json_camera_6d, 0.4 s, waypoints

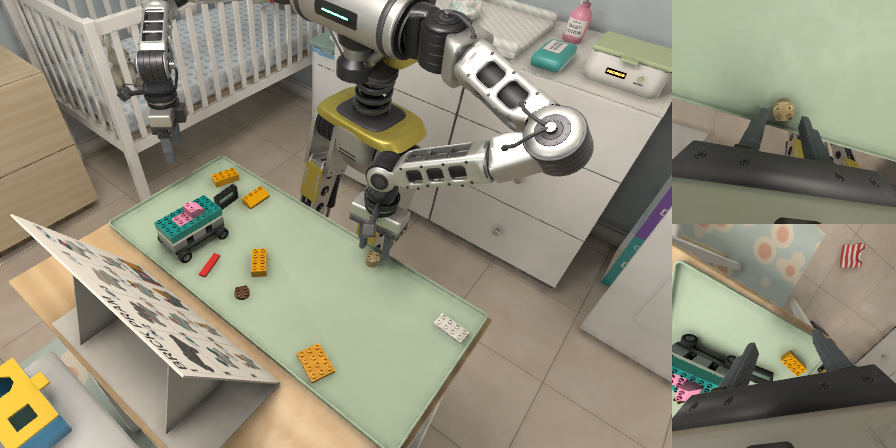R -392 -186 1109, -5 70 71, -9 -71 70, 76. L 83 51 990, -4 70 71, -84 -41 36, 44. Base. Camera 787, 4 -70 -71
{"right": {"position": [-0.392, -0.186, 1.109], "rotation": [-0.995, 0.034, -0.097, -0.092, -0.712, 0.696], "gripper": 0.076}, "left": {"position": [0.083, 0.051, 0.990], "rotation": [-0.541, 0.581, -0.608, -0.840, -0.410, 0.355], "gripper": 0.044}, "base": [0.000, 0.000, 0.000]}

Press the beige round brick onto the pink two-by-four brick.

{"right": {"position": [-0.392, -0.186, 1.109], "rotation": [-0.995, 0.034, -0.097, -0.092, -0.712, 0.696], "gripper": 0.076}, "left": {"position": [0.082, 0.072, 1.009], "rotation": [-0.541, 0.581, -0.608, -0.840, -0.410, 0.356], "gripper": 0.044}, "base": [0.000, 0.000, 0.000]}
